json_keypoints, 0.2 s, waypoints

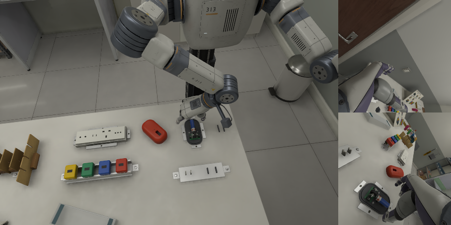R 433 -164 60, -19 0 -98, 2 -100 0, 59, tips 16 -5 124, 15 95 126, 7 44 74, -10 40 66, -21 39 60. L 607 150 481, 15 -99 2, -91 -13 39, 96, tips 15 12 123, 21 -106 124, 4 -106 125, -13 -107 122, -28 -104 102. Camera 848 -258 768, -55 2 -84, 11 99 -5
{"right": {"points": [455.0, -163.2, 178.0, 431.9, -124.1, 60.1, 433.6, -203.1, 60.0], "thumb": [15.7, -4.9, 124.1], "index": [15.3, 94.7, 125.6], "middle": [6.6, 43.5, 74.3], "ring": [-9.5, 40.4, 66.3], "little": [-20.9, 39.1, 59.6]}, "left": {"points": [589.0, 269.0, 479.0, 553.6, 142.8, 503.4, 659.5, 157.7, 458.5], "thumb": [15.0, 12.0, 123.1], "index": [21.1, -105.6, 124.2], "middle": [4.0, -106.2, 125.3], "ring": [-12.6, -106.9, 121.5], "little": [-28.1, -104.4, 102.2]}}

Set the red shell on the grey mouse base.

{"right": {"points": [457.0, -230.0, 190.3, 422.7, -205.8, 72.5, 447.6, -271.5, 72.7], "thumb": [14.7, 1.6, 124.2], "index": [14.8, 89.3, 126.5], "middle": [6.6, 43.6, 74.3], "ring": [-9.6, 40.5, 66.4], "little": [-21.3, 39.2, 59.0]}, "left": {"points": [588.7, 268.2, 479.1, 553.3, 142.0, 503.5, 659.2, 156.9, 458.5]}}
